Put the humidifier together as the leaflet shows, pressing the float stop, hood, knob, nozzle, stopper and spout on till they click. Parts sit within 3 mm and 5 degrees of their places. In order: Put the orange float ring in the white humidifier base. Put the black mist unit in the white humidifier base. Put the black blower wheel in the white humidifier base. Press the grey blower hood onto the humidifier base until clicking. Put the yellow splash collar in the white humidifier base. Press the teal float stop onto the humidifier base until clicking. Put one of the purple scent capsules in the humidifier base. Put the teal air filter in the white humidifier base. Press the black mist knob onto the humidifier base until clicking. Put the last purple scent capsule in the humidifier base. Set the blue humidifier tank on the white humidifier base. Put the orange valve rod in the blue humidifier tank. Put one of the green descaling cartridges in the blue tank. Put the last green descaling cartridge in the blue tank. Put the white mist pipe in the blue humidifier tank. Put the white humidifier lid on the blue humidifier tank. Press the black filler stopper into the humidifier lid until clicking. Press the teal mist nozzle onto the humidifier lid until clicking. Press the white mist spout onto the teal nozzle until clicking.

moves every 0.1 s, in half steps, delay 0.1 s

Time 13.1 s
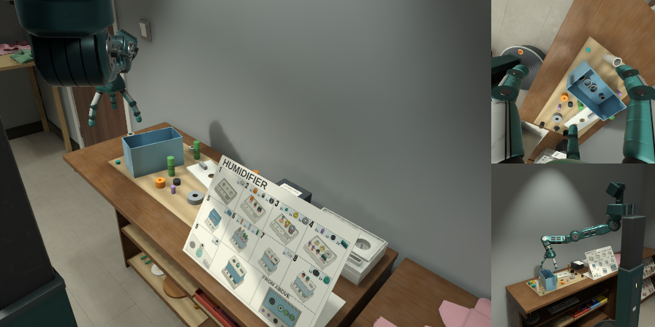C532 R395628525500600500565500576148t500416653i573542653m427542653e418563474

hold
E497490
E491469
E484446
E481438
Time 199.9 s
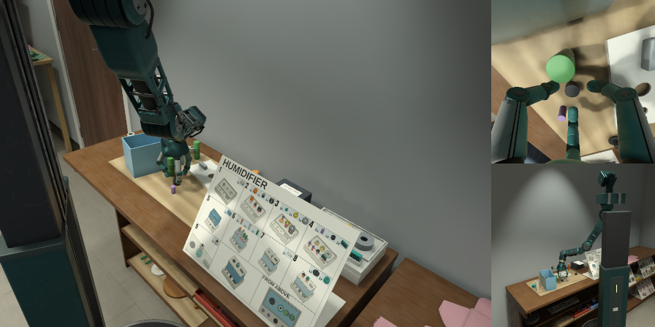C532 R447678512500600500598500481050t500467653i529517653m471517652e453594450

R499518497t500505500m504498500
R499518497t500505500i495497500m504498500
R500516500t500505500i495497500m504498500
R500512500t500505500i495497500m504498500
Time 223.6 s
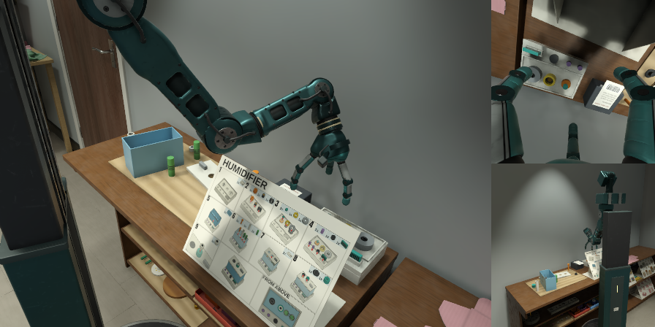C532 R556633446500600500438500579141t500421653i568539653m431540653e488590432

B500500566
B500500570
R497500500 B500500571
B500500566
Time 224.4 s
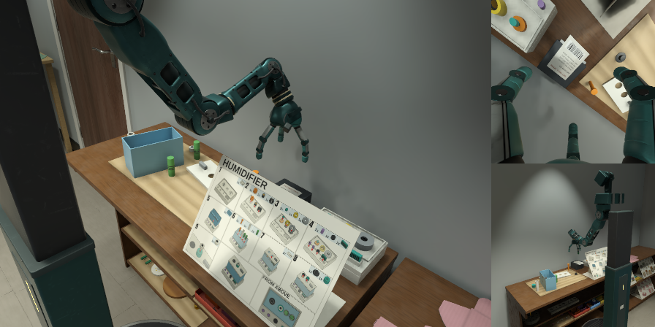C532 R532633489500600500415500553141t500421653i568539653m431540653e473590451

hold
hold
R502500499
hold
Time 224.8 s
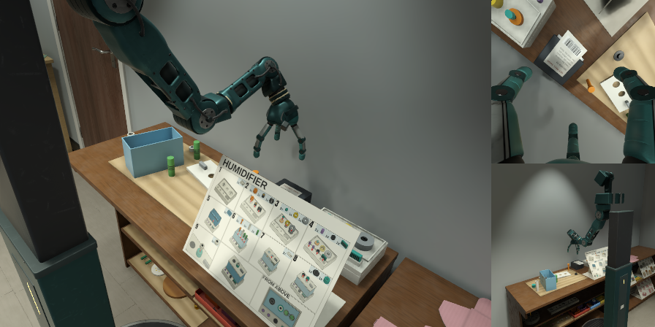C532 R532633489500600500415500552141t500421653i568539653m431540653e473590451

hold
hold
R500506500e500506500
R500520500e500520500
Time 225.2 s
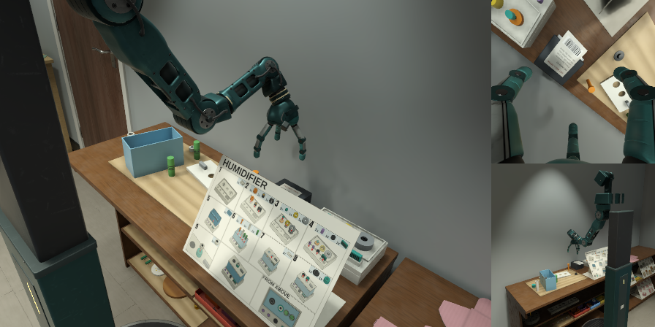C532 R532634489500600500415500552141t500421653i568539653m431540653e473590451

R500534500e500536500
R500538500e500540500
R500528500e500530500
R500512500e500514500
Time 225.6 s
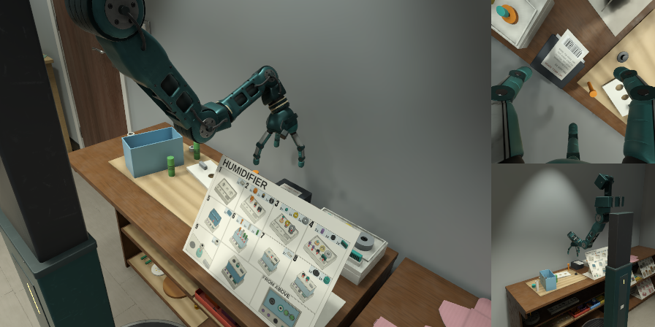C532 R532641489500600500415500552141t500421653i568539653m431540653e473597451

hold
hold
hold
R500502500
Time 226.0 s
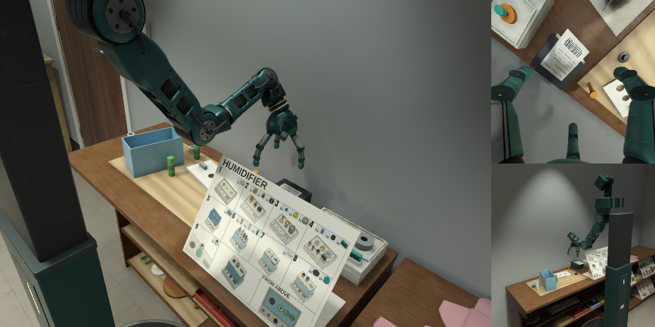C532 R532641489500600500415500552141t500421653i568539653m431540653e473598451

R497502502
R483502511499498498500
R466500522499496498500
R442500536498492497500
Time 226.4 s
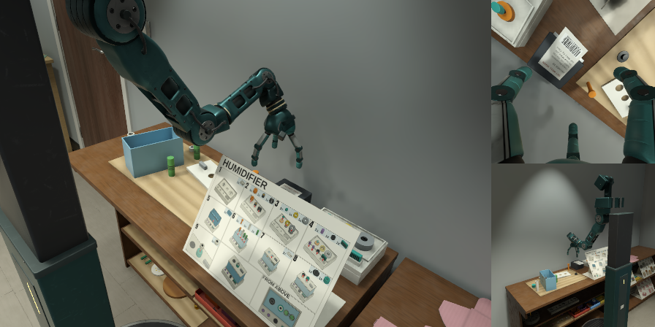C532 R529641491500600500414501551141t500421653i568539653m431540653e471598452

R423502551498492494500
R409504559498492494500
R406504561498492494500
R404504563498492497500
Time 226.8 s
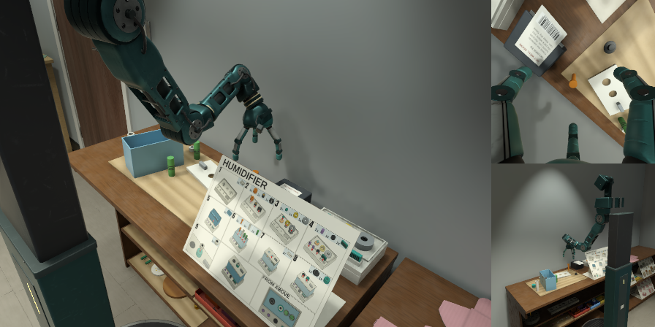C532 R511642503505600498411506545141t500421653i568539653m431540653e461600456

R406504561498494497500
R409506562499496496500
R409506562500498497500
R409508562502500499500
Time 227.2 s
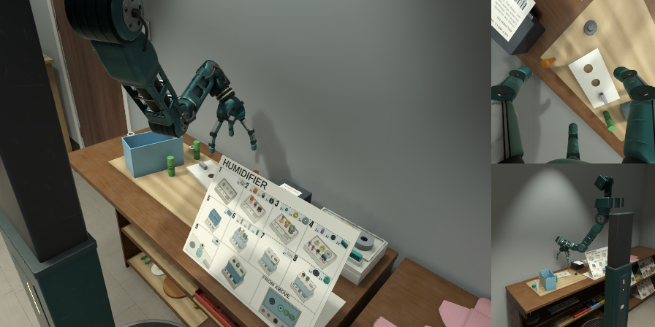C532 R491643516509600497410509542141t500421653i568539653m431540653e453598463

R407508563502502499500
R407508563504506499500
R409508562507510502500
R409510559509516505500
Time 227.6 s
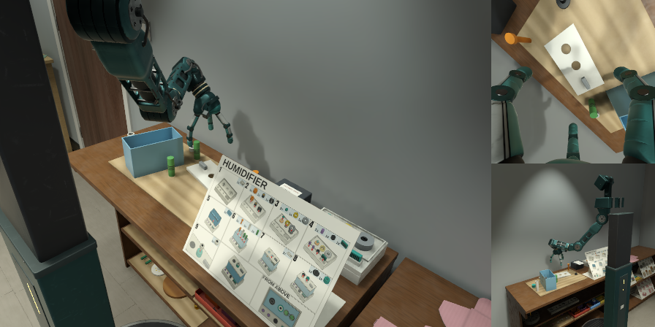C532 R468645531509600500413508548141t500421653i568539653m431540653e445591473

R406508559512520506500
R406504556516528508500
R404502553519534511500
R402498547521540514500
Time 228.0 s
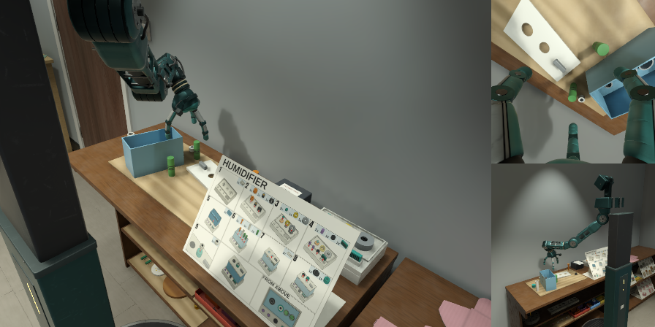C532 R450646542505599508423499563141t500421653i568539653m431540653e437580483

R399492544524546517500
R399488536522550518500
R401486527516550518500
R408486519514552517500
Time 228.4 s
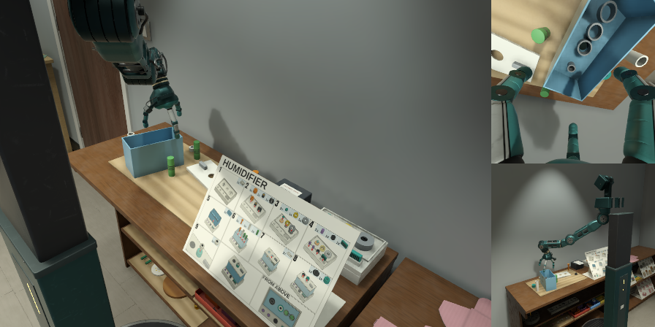C532 R428644550500597523451480585141t500421653i568539653m431540653e429572488

R420486512511554514500
R440490501506556511500
R458492492499556511500
R473494485494554512500
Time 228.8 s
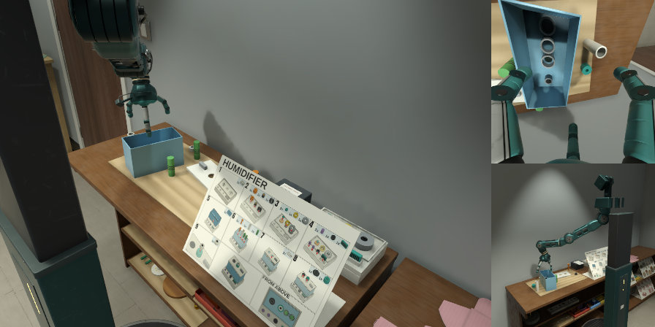C532 R414642551502596527491474596141t500421653i568539653m431540653e425569489

R484494482493554511500
R490492485490556510500
R493490488489554509500
R496490488489554509500
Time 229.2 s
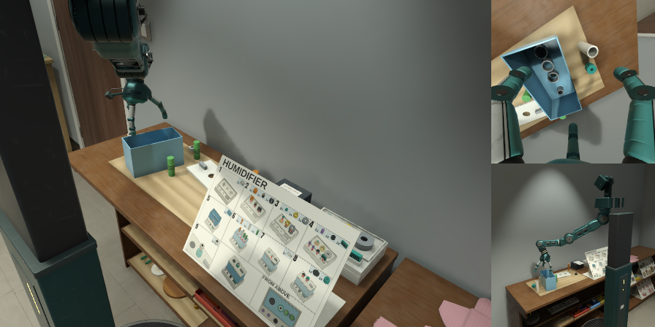C532 R411640547505598519532480593141t500421653i568539653m431540653e426569489

R497490487491556507500
R501490482492556506500
R503496472491554505500
R505516461492552503500
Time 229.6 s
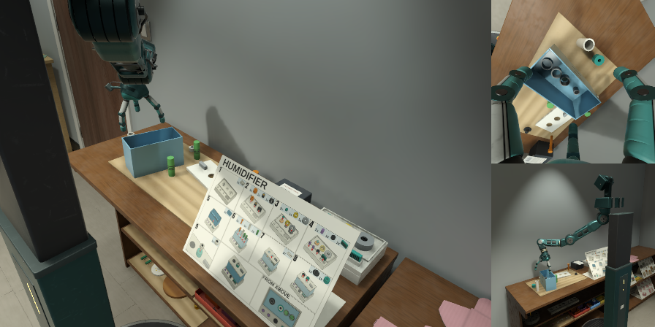C532 R411639543506599510567488573141t500421653i568539653m431540653e429576485

R504534456494548502500
R504546469496532501500
R503546485498514501500
R502532496
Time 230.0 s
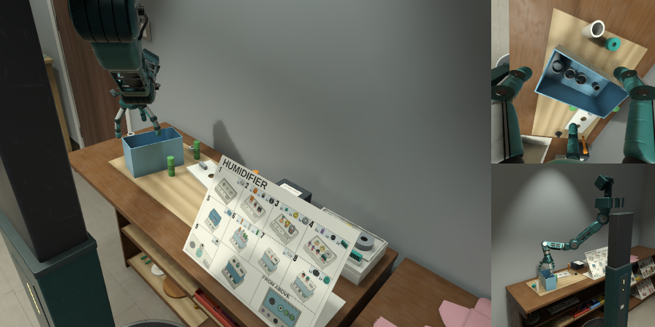C532 R412647536507600505583491555141t500421653i568539653m431540653e431585478

R502514499500500500500
hold
R500500500500500500500
hold
R500500500
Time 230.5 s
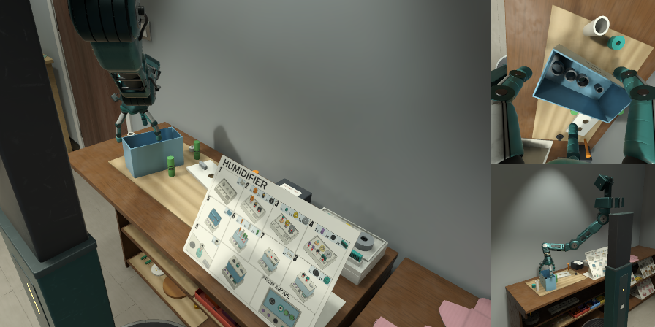C532 R412649536507600505583491555141t500421653i568539653m431540653e431585478

hold
hold
R500512497t500505500i496498500m504498500
R499524496
R500530497t500504500m504498500
